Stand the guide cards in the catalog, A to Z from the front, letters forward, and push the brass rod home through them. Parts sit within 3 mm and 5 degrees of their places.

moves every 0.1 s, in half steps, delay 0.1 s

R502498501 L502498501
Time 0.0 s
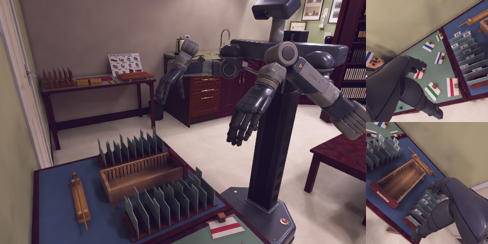C524 R491578494500600500425500433096t515488623i521606624m504606625r487607622l472604602e492561580 L546573400500600500574500567096t515512623i521394624m504394625r487393622l472396602e630566410

R502494501 L502494501
R502484501e501484498 L502482501e498484499
R502468501e500470500 L501468503e500470500
R503456504e501458498 L503456504e497458501
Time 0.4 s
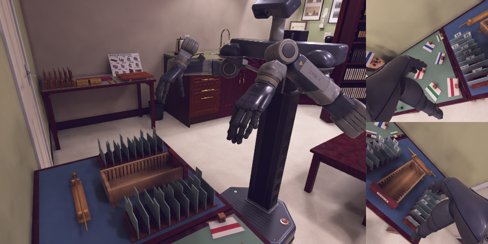C524 R490574494500600500425500433096t515488623i521606624m504606625r487607622l472604602e492557580 L546569399500600500574500567096t515512623i521394624m504394625r487393622l472396602e630562409

R503448504e499454497 L504448502e496452500
R502446501e498452495 L502446501e496452500
R502452501e499454497 L502452501e497454501
R502456501e500458500 L502458501e500458500
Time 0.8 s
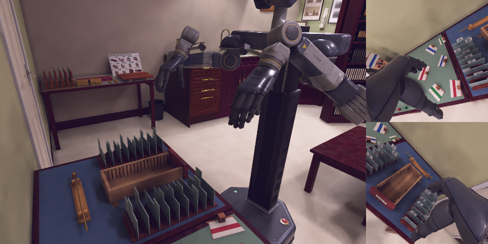C524 R491561494500600500425500433096t515488623i521606624m504606625r487607622l472604602e492546579 L546557399500600500574500567096t515512623i521394624m504394625r487393622l472396602e629552409

R502456501e501458498 L502456501e498458499
R502460501e499462497 L501460503e500462500
R502462501e500464500 L501462503e500462500
R502466501e502464501 L502466501e502464501
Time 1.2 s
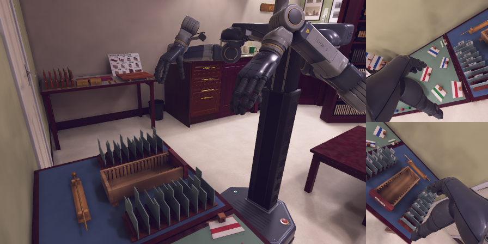C524 R491553494500600500425500433096t515488623i521606624m504606625r487607622l472604602e491537579 L546549400500600500574500567096t515512623i521394624m504394625r487393622l472396602e629542409

R502478501e501474503 L504478502e502474501
R503492504 L504492502
hold
R502498501
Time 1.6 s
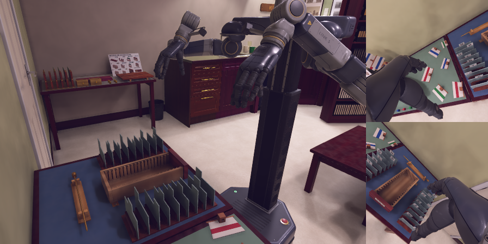C524 R491551494500600500425500433096t515488623i521606624m504606625r487607622l472604602e492534580 L546546399500600500574500567096t515512623i521394624m504394625r487393622l472396602e630539410

hold
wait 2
Lr500504501
Li501500500m501500500r500524499l501512505
Li502500500m502500500r501557481l504543504
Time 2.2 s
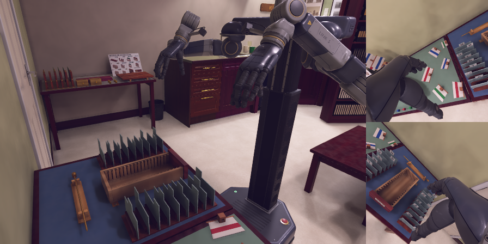C524 R491551494500600500425500433096t515488623i521606624m504606625r487607622l472604602e492534580 L546546400500600500574500567096t515512623i521394624m504394625r488396622l472396602e630539410

Li502500500r502559455l507562480
Lr503536450l505548456
Lr501510468l502520458
Lr501501489l500501477
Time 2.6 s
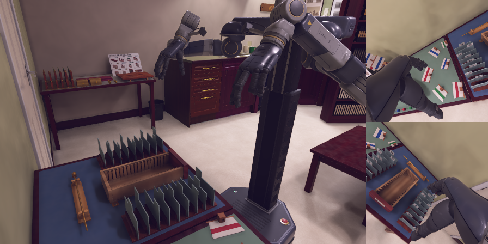C524 R491551494500600500425500433096t515488623i521606624m504606625r487607622l472604602e492534580 L546546400500600500574500567096t515512623i523394624m506394625r490460575l478462574e630539410

Ll500499493
Lr500499496l501500497
Rr500497501
Ri501500500m501500500r500476499l501488505
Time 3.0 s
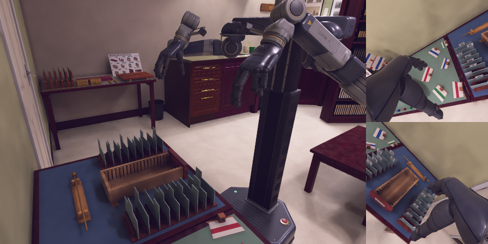C524 R491551494500600500425500433096t515488623i521606624m504606625r487607622l472604602e492534580 L546546400500600500574500567096t515512623i523394624m506394625r490460567l479461560e630539410

Ri502500500m502500500r501442481l505457504
Ri502500500r502441455l507438480
Rr503464451l505451456
Rl503480459
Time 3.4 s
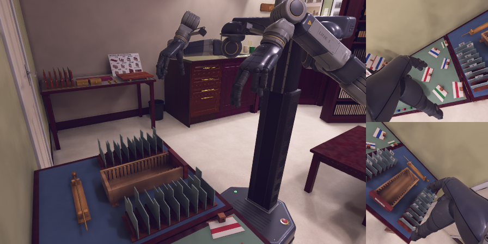C524 R491551494500600500425500433096t515488623i523605624m506606625r489543590l478547595e492534580 L546546400500600500574500567096t515512623i523394624m506394625r490459566l479461560e630539410

hold
Rl500501492
R502504505t500505501i500491501m500494500r500501495l500501495 L504504504t500495501i501509501m500506500
R506524514t500512501i500485501m500488500 L517520511t500488501i501515501m500512500
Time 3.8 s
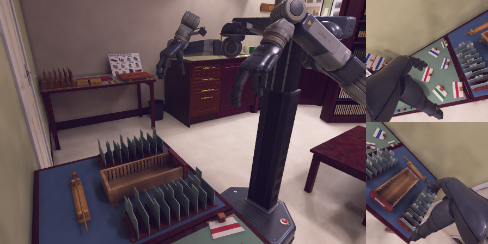C524 R491551494500600500425500433096t515488623i523605624m506606625r490540570l479539562e492534580 L546546400500600500574500567096t515512623i523395624m506394625r490459566l479461560e630540410

R509536518t500512501i501487500m500488500l500500499 L524530514t500488501i500514500m500512500
R507522513t500513500i501489500m500488500 L517520511t500487500i500511500m500512500
Rt500512500i500488500m500488500 L506506505t500488500i500512500m500512500
R502500501t500513500i500487500m501488500 Lt500487500i500513500m500512500
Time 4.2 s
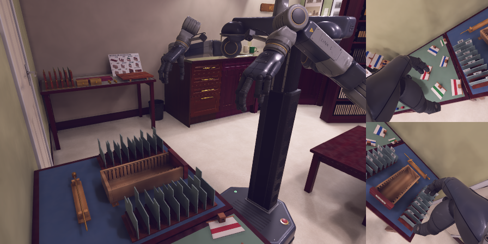C524 R492556497500600500425500433070t515504624i524587625m506590625r490541566l478539560e493538583 L549551402500600500574500567070t515496624i524413625m506410625r490459566l479461560e633544410

Rt500512500i500488500m501488500 Lt500488500i500512500m500512500
Rt500511500i500488500m500488500 Lt500489500i500512500m500512500
Rt500510500i500488500m500488500 Lt500490500i500512500m500512500
Rt500509500i500488500m500488500 Lt500491500i500511500m500512500
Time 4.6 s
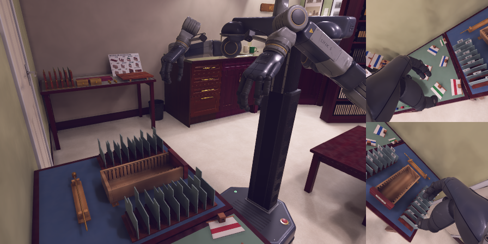C524 R492556496500600500425500433039t515518624i524571625m506575625r490541566l478539560e493539583 L549551402500600500574500567039t515482624i524430625m506425625r490459566l479461560e633544410

R503496499497498501500t500510500i500494500m500489500 Lt500490500i500506500m500511500
R506494492495496502500t500510500i500496500m500494500 Lt500490500i500504500m500505500
R510492485493492501500t500504500m500496500e499524484 Lt500496500m500504500
R512490479490490502500t500501500m500499500e500538478 Lt500499500i500501500m500501500
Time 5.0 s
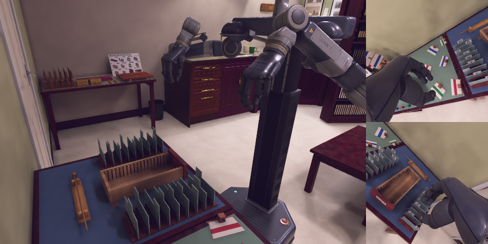C524 R492556495500600498427498432017t515530625i524562626m506563626r490541566l478539560e493541582 L549551402500600500574500567017t515470625i524438626m506437626r490459566l479461560e633544410

R515486474487488503500t500506498i499496499m500495498r500500499l501500499e502546470 Lt500494498i499504499m500505498r500500499l500500499
R517482470483486503500t500502500i499500500m500499500r500499500l501500500e505554467 Lt500498500i499500500m501501500r500501500
R518482469480484504500i500501500e512562463 Li500499500
R517482470478484505500r500500501e518568460
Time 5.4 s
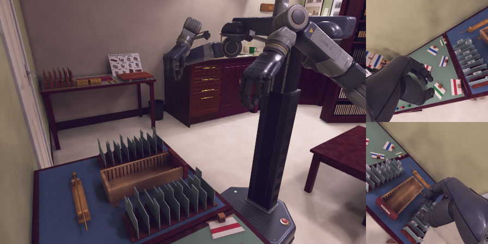C524 R495552488499599486434489425012t515533624i523560625m506560625r490540566l479539559e494552575 L549551402500600500574500567012t515467624i523440625m506440625r490460566l479461559e633544410

R515482474478486505500m500501500e524574456 Lm500499500
R512486477478490505500e533578452 Lr500499500
R507492481479492503500e542580452
R502498487479496501500e552582454 Ll500500501
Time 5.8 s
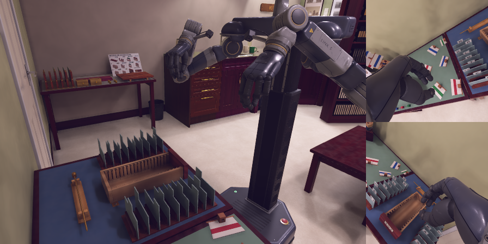C524 R498549481498595470442474422014t515532625i524561625m507561625r490540566l479539560e502569565 L549551402500600500574500567014t515468624i524439625m507439625r490460566l479461559e633544410

R496508494481500502500e562580457
R495520502484502501500e571578461
R490534511489506499500e580572466
R488548519495508497500e585566473
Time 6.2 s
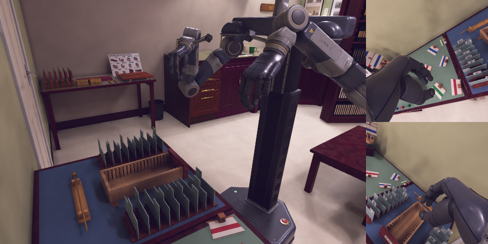C524 R497552480498590457442464427014t515532625i524561625m507561625r490540566l479539560e517586556 L549551402500600500574500567014t515468625i524439625m507438625r490460566l478461560e633544410

R489560526500510496500e589558482
R490572533506512496500e590550489
R495580542511512496500e591542496
R500586549516512495500e588534503
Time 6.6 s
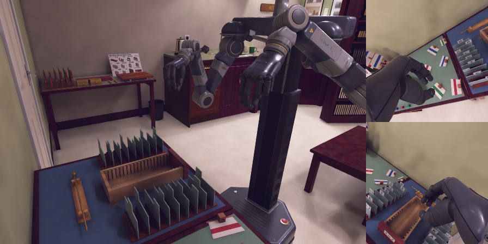C524 R494569487497592460435468431014t515532625i524561625m507561625r490540566l479539560e538598554 L549551402500600500574500567014t515468625i524439625m507438625r490460566l478461560e633544410

R505588554521512495500e584526511
R507586557522510495500e577520516
R510582561524508496500e571514520
R513574564526508497500e563508522
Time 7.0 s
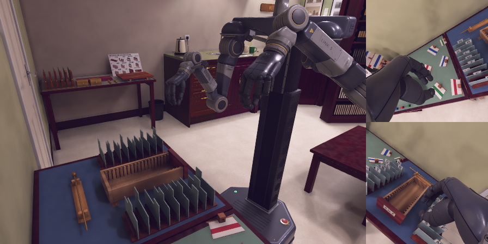C524 R495589500498597476428482432014t515532625i524561625m507561625r490540566l479539560e556603557 L549551402500600500574500567014t515468625i524439625m507438625r490460566l478461560e633544410

R516566562526506497500e554504522
R516556557524504496500
R513544551520502496500
R510534543516502499500
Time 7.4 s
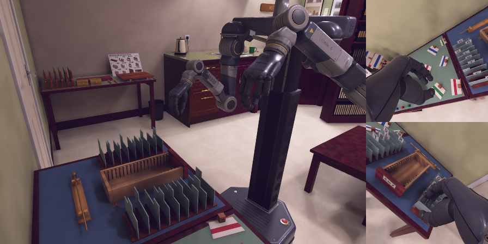C524 R498601512499600492426494433014t515532625i524561625m507561625r490540566l479539560e567603563 L549551402500600500574500567014t515468625i524439625m507438625r490460566l478461560e633544410

R509524531512502499500
R508514520507502499500
R504504509504500500500
R501500503
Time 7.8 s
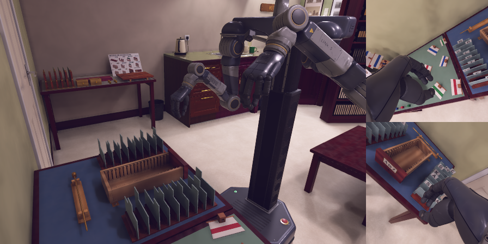C524 R500605518500600500425500434014t515532625i524561625m507561625r490540566l479539560e570603565 L549551402500600500574500567014t515468625i524439625m507438625r490460566l478461560e633544410

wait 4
R501498503
hold
R503498504
hold
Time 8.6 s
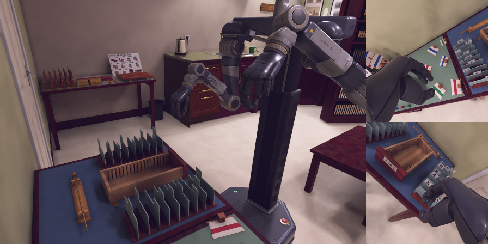C524 R500605519500600500425500433014t515532625i524561625m507561625r490540566l479539560e570603565 L549551402500600500574500567014t515468625i524439625m507438625r490460566l478461560e633544410

hold
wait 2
L497500505499502502500
L495502511500506504500e491516504
L492504516502508505500e487530507
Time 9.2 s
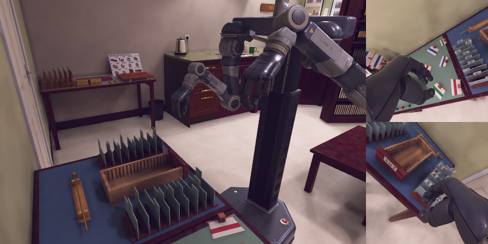C524 R500605519500600500425500433014t515532625i524561625m507561625r490540566l479539560e570603565 L548551402499600500576501565014t515468625i524439625m507438625r490460566l478461560e633545411

L488506521501510507500e486540511
L485508521499510511500e481546515
L485510526501512512500e480556522
L486512529502514514500e478562527
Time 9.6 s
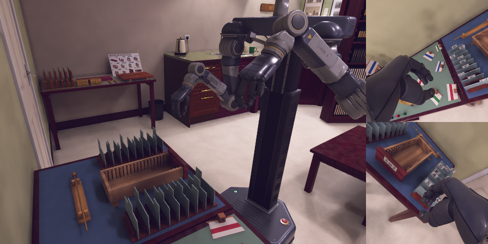C524 R500605519500600500425500433014t515532625i524561625m507561625r490540566l479539560e570603565 L545553407491600501581506559014t515468625i524439625m507438625r490460566l478461560e629555414

L488514528502512514500e479568534
L491518527502510514500e477572542
L495522524501508516500e479576552
L501528521501506516500e481578560
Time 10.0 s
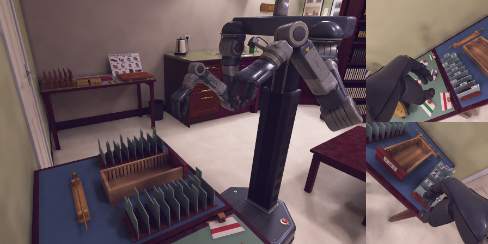C524 R500605519500600500425500433014t515532625i524561625m507561625r490540566l479539560e570603565 L542557412482598504584514553014t515468625i524439625m507438625r490460566l478461560e624571423

L508532520502504514500e485574566
L514538516502502510500e489570572
L522546513501498507500e494566580
L530554511500494504500e500562585
